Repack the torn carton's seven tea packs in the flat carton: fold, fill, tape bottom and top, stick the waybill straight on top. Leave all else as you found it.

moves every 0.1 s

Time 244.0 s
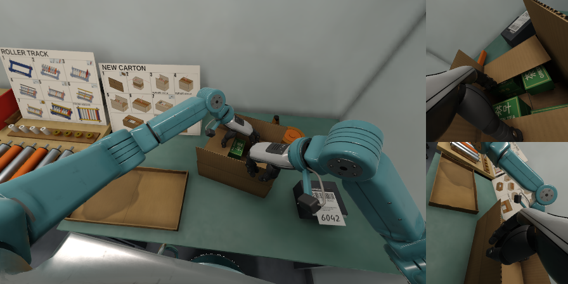C553 R529601299500600500430501571007t515536624i521558626m504558626e594594249 L525629345500600500400500502096t519507622i521394624m503391624e447581304 E512552

R497523503 L504505502500514500500m502499501
R499520503 L502511500500509500500t498500500
R500515502 L501513500t497499500m502499500
R500507501 Lm502499500
Lt496498501
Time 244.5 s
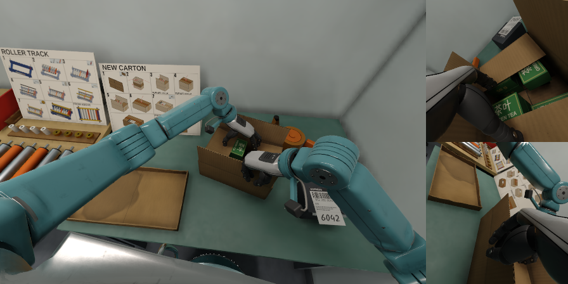C553 R527611301500600500430500572007t515536624i521558626m504558626e594597245 L526631346499600500402499518096t519510622i521394624m504393625e452579305 E512552

Lm502499500
hold
Lt495497500
Lm501498500
R500500502 Lt494497500
hold
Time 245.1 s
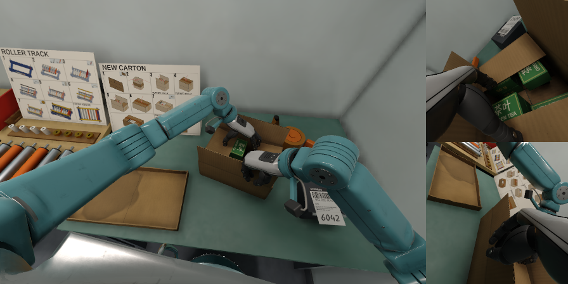C553 R527611301500600500430500572007t515536624i521558626m504558626e594597245 L527631346499600501402499518096t518509622i521394624m505393625e452579305 E512552

Lm500499500
Lt494498500
hold
Lt494498500
hold
Lt494498500m500499499
hold
Lt494498500
Lm499499500
hold
Lt494497500
hold
hold
Lt494498500
hold
hold
Lm501498500
hold
hold
Lt495498500
Lm500498500
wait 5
Lt496498500
hold
Lm501497500
hold
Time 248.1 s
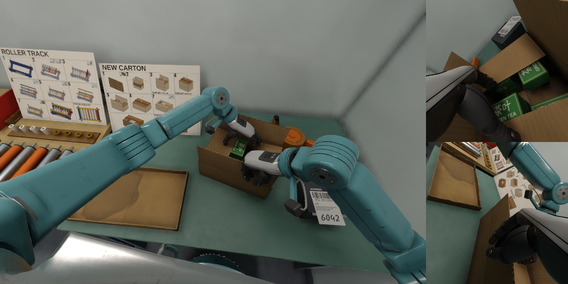C553 R527611301500600500430500572007t515536624i521558626m504558626e594597245 L527631346499600500402499518096t515508622i521394624m504394626e452579305 E512552

hold
hold
hold
hold
hold
hold
Lm500498499
Lt496499500
hold
hold
Lt497498500m500497500
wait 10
R507498509500504500500 L499506499
R513496519500507501500 L499505498
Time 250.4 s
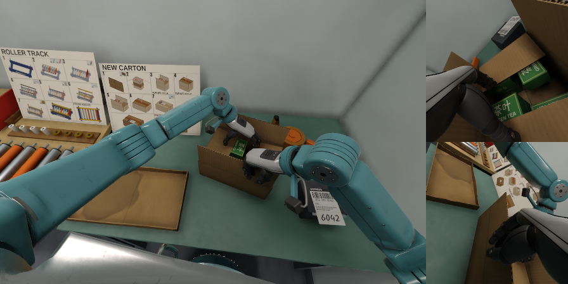C553 R529610303500600500433500574007t515536624i521558626m504558626e594597246 L527631346499600501402499518096t515508622i521394624m504394625e452579305 E512552

R515498525501505501500
R515501528502502501500 Lt498499500
R514506529505501504500m500501500 L499506499499501499500t499499500
R513511528507500506500 Lt502501500
R513517523508500507500m499505502 L498506499
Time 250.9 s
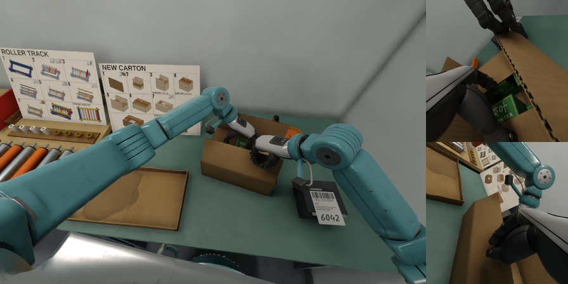C553 R535612315495600505435492575005t515536624i521558626m505554624e597595245 L527631346499600501402499519096t511506622i521394624m503394626e452579305 E512552

R513520520509500507500m499506502 Lt504501501m502497499
R513524515509501507500m499506502 Lt505501501
R512524511509501507500m499506502 L498504500t506502501
R505519506507501506500 L496494501t507502500
R499512501505500504500 L495481503499499499500
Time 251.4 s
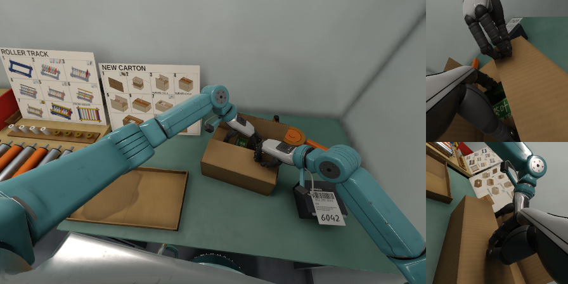C553 R539622322482596521438472573008t515535624i521558626m504559625e598598235 L526629346499600500402499519096t517507623i521394624m505392625e452579305 E512552

R494508498504500503500m500503502 L495472505499497499500t504501500
R492509497504500503500t501501500m500499500 L494470505498494498500t500492503i500503501m500503500
R492509498503500503500m501497499 L494469504496488497500t497490502i500508501m499510500
R492508498503500503500t502499500 L493469503494482496500i500511501m499514501e479498503
R491508499502500503500t503498501 L493469502492476495500t498497499m499513500
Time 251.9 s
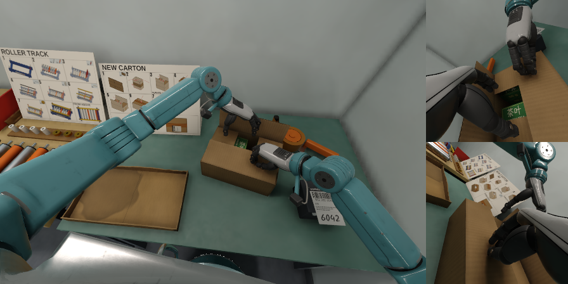C553 R536624322477593528440464571004t514539623i521558626m504558625e597600231 L523612347505600494400505497080t516498625i521404626m504402625e444576308 E512552

R490508499502500502500 L493469502491473494500t499499499i500504500m500506500
R491508499502499502500t503496502 L495472502490471493500t499501500i500501500m500501500
R492508499 L499476503491471492500t500491500i500507500m500503500
R494508499501500501500t503494502 L504483505492471491500t500497500i500502500
R494508499t503493502 L509489509492471490500t500497500i500504500m500505500
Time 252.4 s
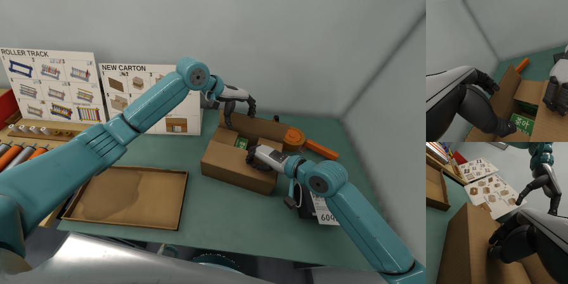C553 R533625322474592531440460570003t515540624i521558626m504558625e595602230 L523600348522597486414513450070t515493625i521410625m504408625e435580306 E512552

R495507499500500501500 L515497511492471490500t500499500i500502500m500501500
Rt503492502 L520503513494472489500t500488500i500509500m500504500
Rt503492502 L522509513495474489500t500499500i500501500m500502500
L521514512496476491500t500497500i500503500m500503500
Rt503491502 L515520509497483494500t500490499i500508500m500507500
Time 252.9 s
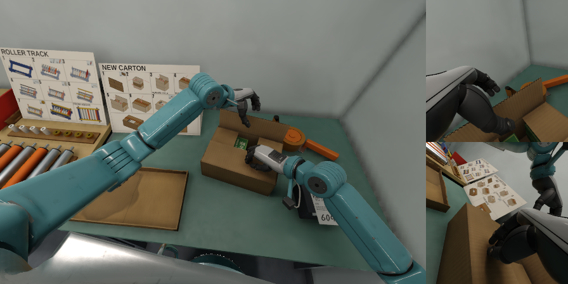C553 R532625322474591532441459569004t515539624i521558626m504558625e594602229 L535602355547588493454517413061t515489625i521415626m504413625e442587300 E512552

L509526505499491496500t500498500i500504500m500505501
Rt503490502 L502527501i500503500m500505500
L499524497500499500500
R498507498 L496513490
Rt503490502 L493503484499500501500t500498500i500503500m500503500
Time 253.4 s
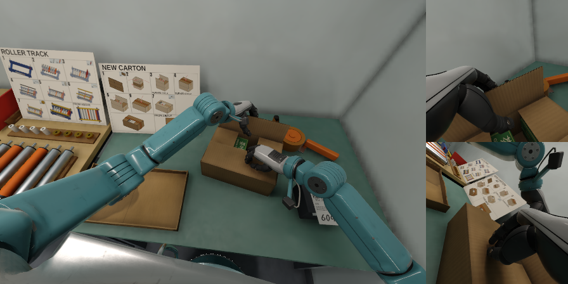C553 R532625322474591532441459569005t515538624i521558626m504558625e594602229 L535613353549587494459517410053t515487625i521419626m504419625e443593294 E512552

L489499480t500497500m500501500
Rt504489503 L487500479499500500500t501490499i500508499m500503500
L486503480t501482497i500513498m500506499
Rt500490503 L484508482t502476494i500519497m500509498
L481512486498501499500t501483495i500517497
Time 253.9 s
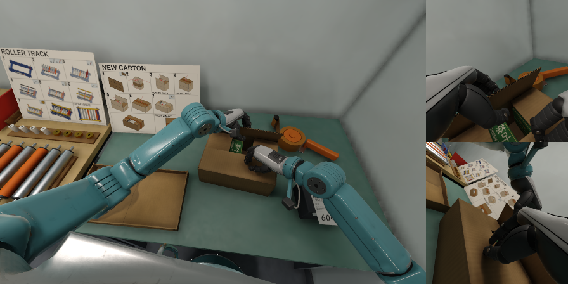C553 R532625322473591531441459569008t522535625i521558626m504558625e594602229 L527614344549587494460517410027t517466621i521425625m504424624e435598288 E512552

Rt495492502 L479514491498501498500t499508502i501500500m500499500
L477515495498501498500t498517505i500500501m500501502
Rt492493501 L475517499498501498500t498516504
Rt490493501 L475519502497501498500e474498494
Rt489494500 L476519503496501498500t500498500i499502500m500503500
